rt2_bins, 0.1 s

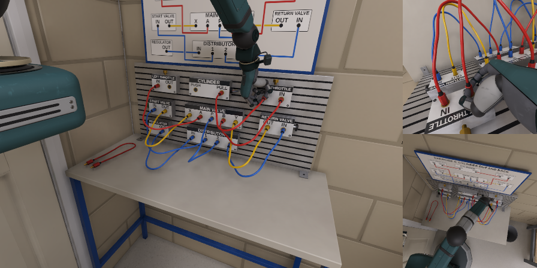R 718 -240 279, 62 -59 -52, -14 57 -81, 1, tips 22 36 105, 19 57 108, 7 45 62. Camera -60 -391 466, 81 42 -39, 47 -88 2

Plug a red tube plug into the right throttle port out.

0 127 127 128 128 128 127 255 128 128 128 128 128 128 128 128 128
